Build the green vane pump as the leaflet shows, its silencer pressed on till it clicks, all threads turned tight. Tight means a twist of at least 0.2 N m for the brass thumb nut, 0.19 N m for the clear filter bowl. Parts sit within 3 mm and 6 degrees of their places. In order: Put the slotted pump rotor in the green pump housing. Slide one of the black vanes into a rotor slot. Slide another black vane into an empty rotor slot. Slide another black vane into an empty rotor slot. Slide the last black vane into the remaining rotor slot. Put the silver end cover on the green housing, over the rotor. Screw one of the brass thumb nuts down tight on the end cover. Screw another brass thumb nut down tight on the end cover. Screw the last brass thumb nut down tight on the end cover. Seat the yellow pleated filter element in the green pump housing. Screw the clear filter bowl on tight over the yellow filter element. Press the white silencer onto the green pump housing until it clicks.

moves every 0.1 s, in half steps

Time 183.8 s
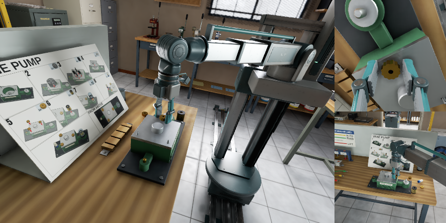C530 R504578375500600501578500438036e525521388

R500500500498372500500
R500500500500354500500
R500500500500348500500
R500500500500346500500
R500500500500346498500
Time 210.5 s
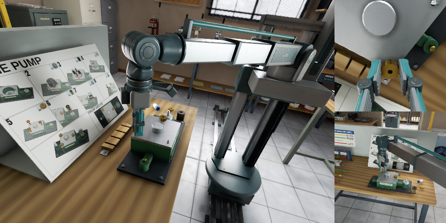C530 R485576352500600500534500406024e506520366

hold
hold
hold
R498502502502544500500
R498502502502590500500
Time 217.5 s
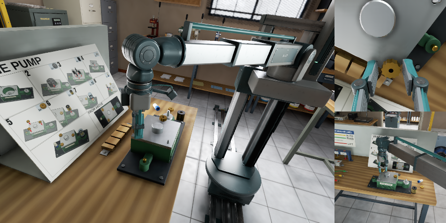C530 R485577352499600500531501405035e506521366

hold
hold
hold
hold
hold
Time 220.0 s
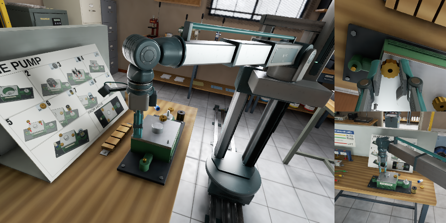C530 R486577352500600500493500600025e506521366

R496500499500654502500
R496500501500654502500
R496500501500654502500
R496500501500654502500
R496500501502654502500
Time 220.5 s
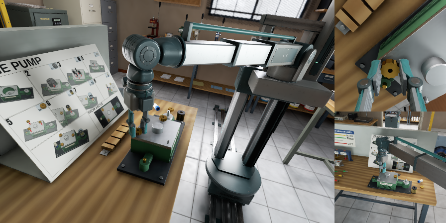C530 R485577352500600500586500550025e506521366

R496500501502654502500
R495500503502654502500
R497500504500654502500
R497500504500648502500
R497500504502616502500
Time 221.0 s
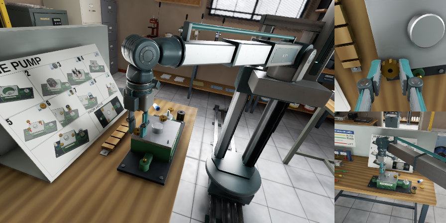C530 R485577352500600500589500454025e506521366

R497500504502578502511
R497500504502542502500
hold
hold
hold
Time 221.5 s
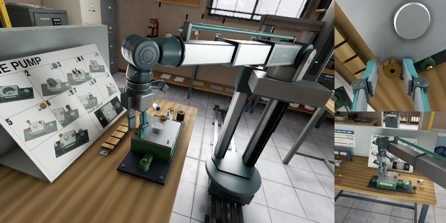C530 R485577352500600500574501433036e505521366

R502500498
R502500498500492500500
R500500500500452500500
R500500500500408498500
R500500500500370498500
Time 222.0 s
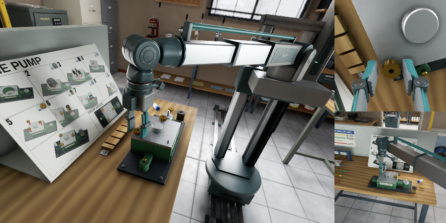C530 R485577352499600501585501447036e506521366

R500500500500352498500
R500500500500346498500
R500500500500344500500
R500500500500344500500
R500500500500344500500
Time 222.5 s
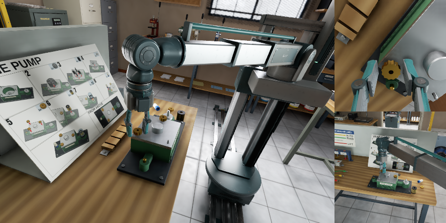C530 R485577352499600500585500552036e506521366

R500500500500342498500
R500500500500342498500
R500500500500342498500
R500500500500342498500
R500500500500342500500
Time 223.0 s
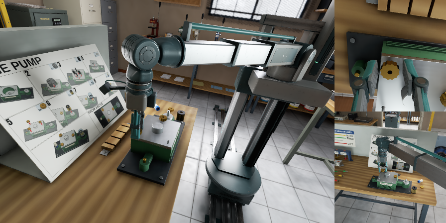C530 R485577352500600500498500600036e505521366

R500500500500344500500
R500500500500344500500
R500500500500344498500
R500500500502342498500
R500500500502342498500
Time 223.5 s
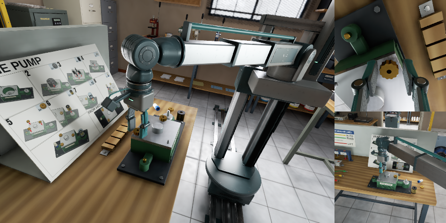C530 R485577352500600501413500549036e505521366

R500500500500342500500
R500500500500342500500
R500500500500342500500
R500500500500342498500
R500500500500344498500
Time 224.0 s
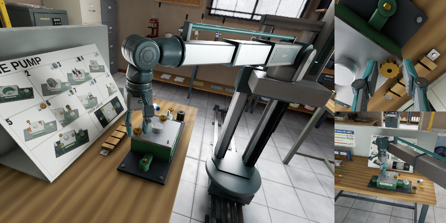C530 R485577352500600501409500458036e506521366

R500500500500344498500
R500500500500344500500
R500500500500342500500
R500500500500342500500
R500500500500350498500
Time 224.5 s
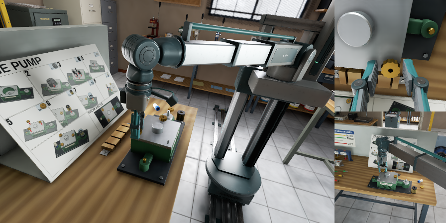C530 R485577352499600501500501400036e506521366

R500500500500388498500
hold
R500500500500472500500
R500500500500492500464
hold
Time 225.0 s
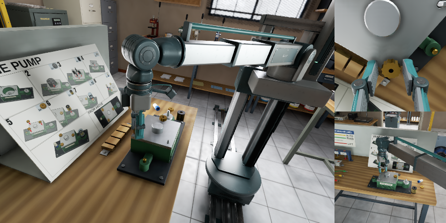C530 R485577352500600501538501407036e505521366

hold
hold
hold
hold
hold
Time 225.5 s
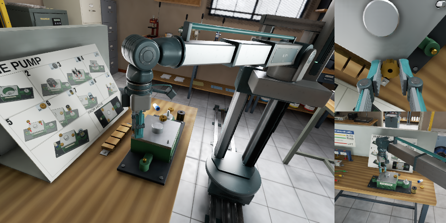C530 R485577352500600501538501407025e505521366

hold
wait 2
R500500502500546500500
R500500502500590502500
R500500502500632502500
R500500502500648502500
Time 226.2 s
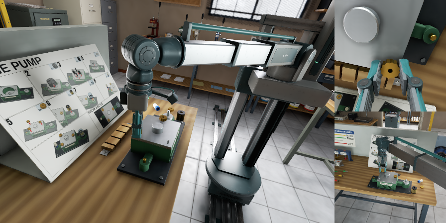C530 R485577352500600500494500400024e506521366

R500500502500654502500
R500500500500654502500
R500500500500654502500
R500500500500654502500
R498500500500656502500
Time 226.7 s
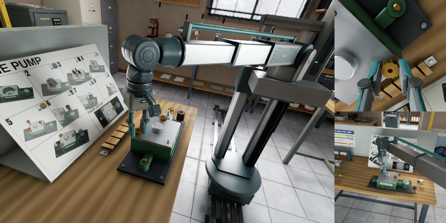C530 R485577352500600501417500444024e506521366

R498500500500656502500
R498500500500656502500
R498500500500656502500
R498500500500656502500
R496500499502656502500
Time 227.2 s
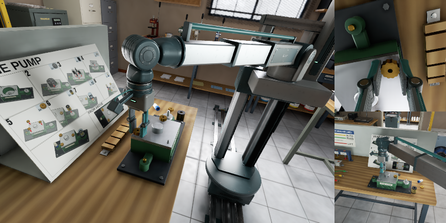C530 R485577352501600500414500551024e505521366

R496500499502656502500
R496500499502656502500
R496500499502656502500
R496500499502656502500
R496500499502654502500
